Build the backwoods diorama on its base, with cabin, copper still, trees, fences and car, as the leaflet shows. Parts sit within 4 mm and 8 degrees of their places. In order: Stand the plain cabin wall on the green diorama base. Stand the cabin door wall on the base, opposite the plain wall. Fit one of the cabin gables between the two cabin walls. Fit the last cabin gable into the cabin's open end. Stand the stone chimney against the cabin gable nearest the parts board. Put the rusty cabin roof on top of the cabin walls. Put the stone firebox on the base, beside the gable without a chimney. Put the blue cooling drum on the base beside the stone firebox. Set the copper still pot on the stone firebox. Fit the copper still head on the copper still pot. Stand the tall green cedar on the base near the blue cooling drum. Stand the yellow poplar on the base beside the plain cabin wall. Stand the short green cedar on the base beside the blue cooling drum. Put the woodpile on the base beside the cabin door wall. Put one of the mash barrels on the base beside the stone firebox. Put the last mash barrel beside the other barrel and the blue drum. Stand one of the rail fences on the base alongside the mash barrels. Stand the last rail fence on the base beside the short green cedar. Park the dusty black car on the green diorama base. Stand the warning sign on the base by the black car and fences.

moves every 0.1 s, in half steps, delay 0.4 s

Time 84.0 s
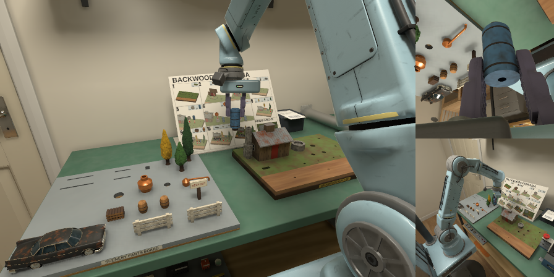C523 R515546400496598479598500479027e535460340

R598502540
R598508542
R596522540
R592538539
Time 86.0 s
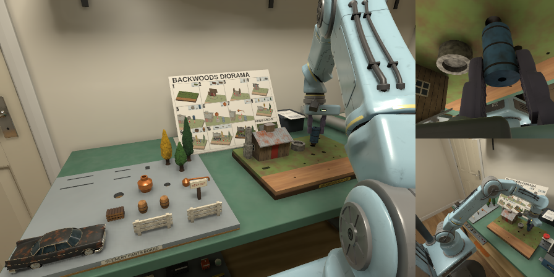C523 R585575430496598479598500480027e566486371

R498510502
R498506500
R500504500
R500504500
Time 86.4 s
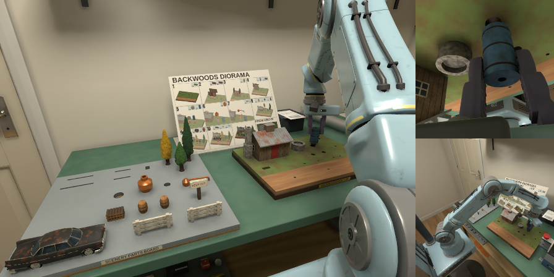C523 R585575430496598479598500481027e567486371

R500508500
R500508500
R500508500
R500508500
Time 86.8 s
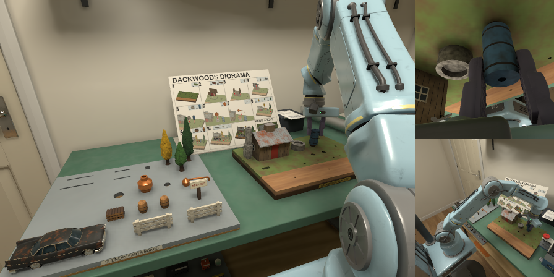C523 R585577430496598479598500481027e567487372

hold
hold
R500502500500500500510
R500502500500500500508
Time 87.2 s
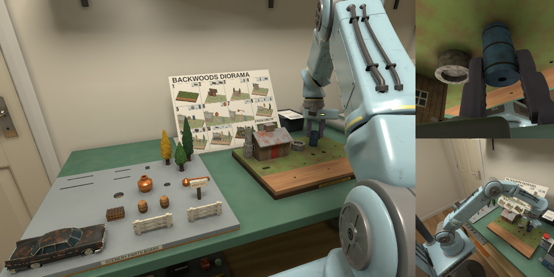C523 R585578430496598479598500481027e567488372

hold
hold
hold
R498498500
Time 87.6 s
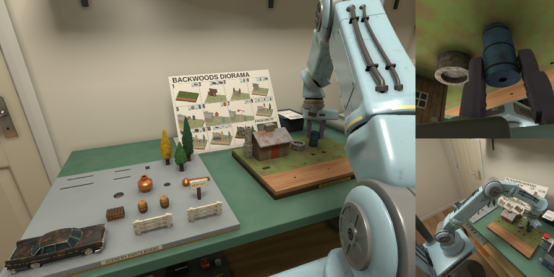C523 R585579430496598479598500481033e567488373

R496492501
R496476501
R496460499500500500514
R487444493500502500500
R470434488500504500500
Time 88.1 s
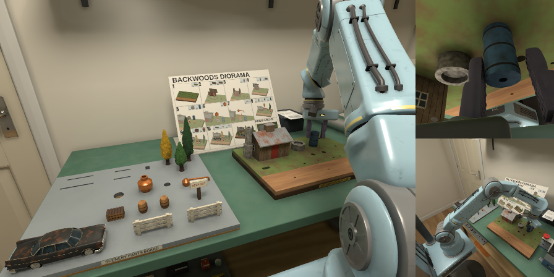C523 R585579430496598479598500481035e567488373

R443434478500506500500
R421442468500508500500
R407450463500510500500
R405456463500512500500
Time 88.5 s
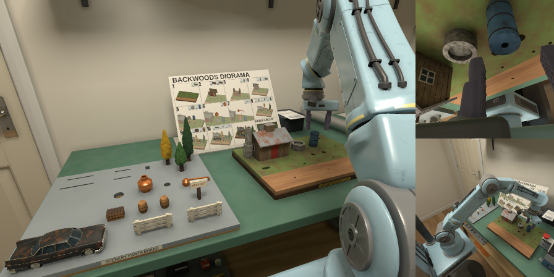C523 R583569429495598479598500480049e565484370

R404466462500512500500
R402474462498512500500
R398484461498512500500
R398494461500512500500
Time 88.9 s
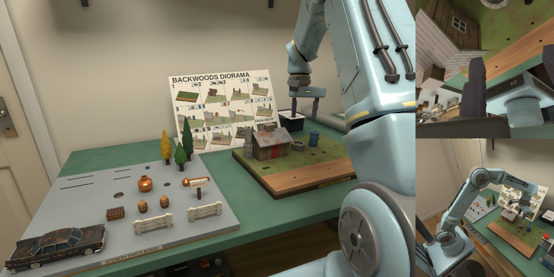C523 R565556422494598480596500473049e556473361

R398500461500512502500
R396502459500512502500
R398508459500512500500
R396512459500512500500
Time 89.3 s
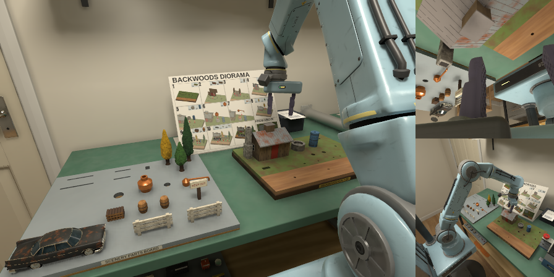C523 R543551413493598480593500464049e546465351

R398518461500510500500
R400522462500510500500
R400522462500512500500
R398522461500512502500
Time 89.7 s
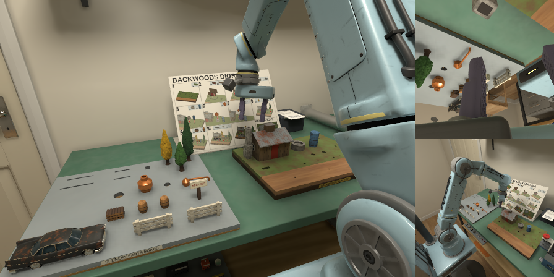C523 R520553404491598481590500456049e537462345

R400522460500512502500
R400522460500512500500
R402524462500512500500
R398526461500512500500
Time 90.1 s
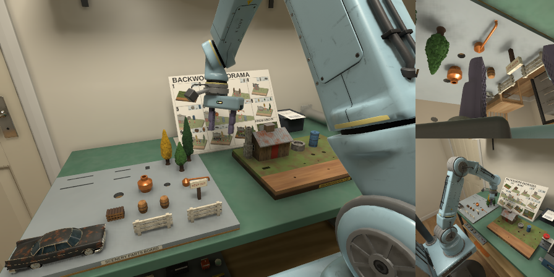C523 R498557395490598482585499448049e528462341

R402528462500510500500
R403530462500510502500
R413536466500510502500
R426540471502510500500e455528501
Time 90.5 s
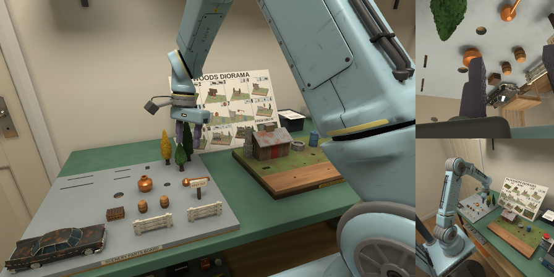C523 R475563387488598483580499440049e517464339

R449540480
R474534489500502500500
R493518496
R498504500
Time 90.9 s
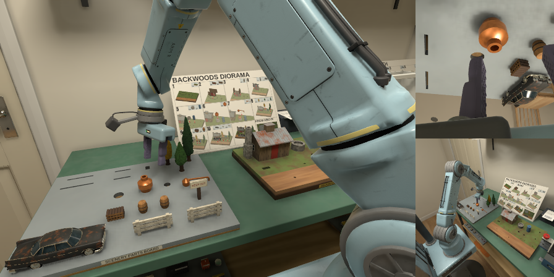C523 R455570379486598484575499434049e505469338

hold
hold
R502508500
R502516500
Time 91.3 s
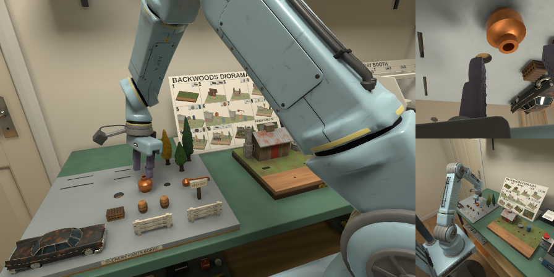C523 R450576376487598484574499432049e500473339

R500524500
R500528500
R502532498
R504528499
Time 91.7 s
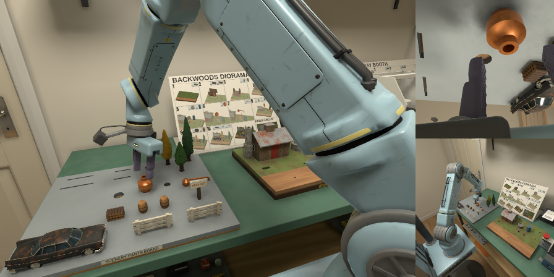C523 R450577376486598484574499432049e500474339

R503520496
R502510498
hold
hold
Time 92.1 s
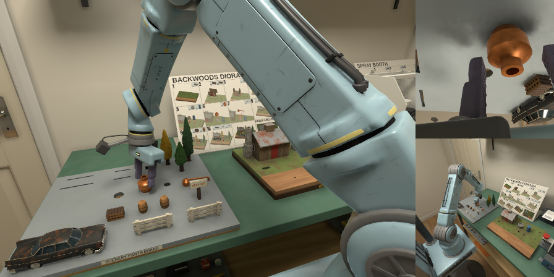C523 R450583376486598484574499432049e498476341

R500500500500500500486
hold
hold
hold
